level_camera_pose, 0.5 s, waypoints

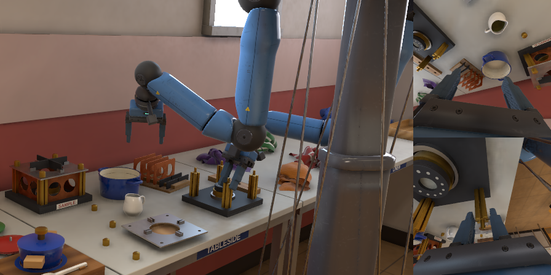R 102 515 1598, -33 86 -38, 76 0 -64, 33. L -158 385 1594, -4 91 42, -99 0 -10, 86. Base. Camera 613, 2 23 97, 100 -7 0
R526629650467586462576500436033 L461596648496591542401500490086 B500500500

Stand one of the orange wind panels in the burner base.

R526625650467587462576500436034 L461598652497591541400500494081
